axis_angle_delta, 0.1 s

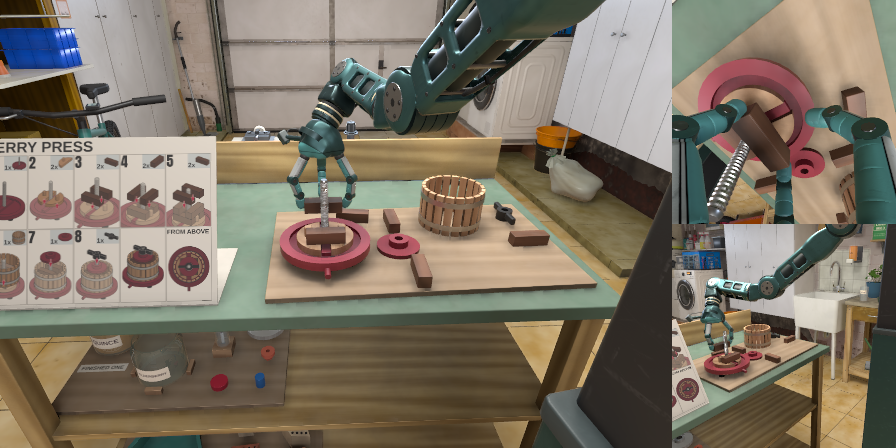R 555 148 115, -8 1 -100, 37 -93 -4, 74, tips 0 -51 152, 29 17 151, -45 26 152. Base. Camera -198 272 458, 86 -17 -47, -20 -98 0

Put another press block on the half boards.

position: -0.2 0.0 -1.0; rotation: -0.02 -0.08 1.00 0.8; gripper: 6.0; thumb: 0.0 1.1 -0.1; index: -0.1 0.0 0.0; middle: 1.5 -0.5 -0.2
base: 0.0 0.0 0.0
